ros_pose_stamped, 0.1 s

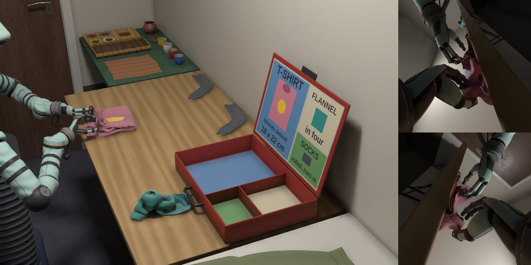R 519 -48 834, 99 1 -12, 4 94 34, 36, tips 13 15 105, 18 64 105, 3 64 105. L 522 80 835, 99 0 -12, -4 94 -34, 36, tips 13 -15 105, 18 -63 105, 3 -64 106. Base. Camera 236 -1924 1882, 31 80 -51, 93 -38 -2
right_pose: {position: {x: 0.5191, y: -0.0481, z: 0.8339}, orientation: {x: 0.129, y: 0.737, z: 0.119, w: 0.653}}
right_gripper: {position: 0.0362}
right_thumb: {thumb_x: 0.0126, thumb_y: 0.0150, thumb_z: 0.1046}
right_index: {index_x: 0.0176, index_y: 0.0636, index_z: 0.1053}
right_middle: {middle_x: 0.0031, middle_y: 0.0641, middle_z: 0.1050}
left_pose: {position: {x: 0.5220, y: 0.0796, z: 0.8345}, orientation: {x: -0.131, y: 0.736, z: -0.113, w: 0.654}}
left_gripper: {position: 0.0365}
left_thumb: {thumb_x: 0.0130, thumb_y: -0.0147, thumb_z: 0.1047}
left_index: {index_x: 0.0179, index_y: -0.0633, index_z: 0.1052}
left_middle: {middle_x: 0.0031, middle_y: -0.0642, middle_z: 0.1057}
base: {forward: 0.0000, left: 0.0000, turn_left: 0.000}

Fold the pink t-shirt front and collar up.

right_pose: {position: {x: 0.5111, y: -0.0529, z: 0.8368}, orientation: {x: 0.131, y: 0.751, z: 0.115, w: 0.637}}
right_thumb: {thumb_x: 0.0129, thumb_y: 0.0142, thumb_z: 0.1050}
right_index: {index_x: 0.0176, index_y: 0.0635, index_z: 0.1053}
right_middle: {middle_x: 0.0031, middle_y: 0.0647, middle_z: 0.1051}
left_pose: {position: {x: 0.5133, y: 0.0840, z: 0.8375}, orientation: {x: -0.134, y: 0.748, z: -0.112, w: 0.640}}
left_gripper: {position: 0.0366}
left_thumb: {thumb_x: 0.0131, thumb_y: -0.0140, thumb_z: 0.1038}
left_index: {index_x: 0.0179, index_y: -0.0635, index_z: 0.1054}
left_middle: {middle_x: 0.0031, middle_y: -0.0641, middle_z: 0.1057}
base: {forward: -0.0002, left: 0.0000, turn_left: 0.000}
